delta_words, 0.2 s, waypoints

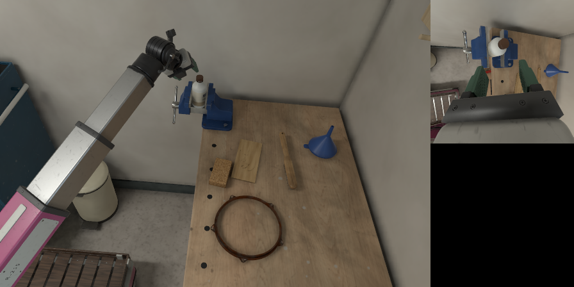R -64 663 932, 38 75 54, 87 -49 8, 60. Camera 1822, 4 75 66, 100 -6 0

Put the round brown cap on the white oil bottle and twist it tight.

R left 1 up 1 near 2 tipaway 1
